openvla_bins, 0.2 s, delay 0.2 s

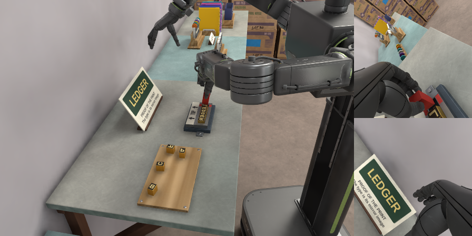R -45 -271 1091, 6 82 57, -100 9 -3, 81, tips 13 -10 103, 18 89 104, 3 90 105, -11 90 102, -24 88 86. L 113 -90 1107, -11 80 59, -19 57 -80, 11, tips 13 -27 105, 21 -50 106, 5 -51 106, -8 -36 47, -18 -35 43. Base. Camera 639, -5 -82 -57

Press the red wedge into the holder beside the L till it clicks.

128 128 128 128 128 128 255 128 128 128 128 128 128 128 128 128 128 128 128 128 128 128 128 131 130 129 127 128 0 128 128 128 128 128 128 128 128 128 128 128 128 128 128 128 128 128 128
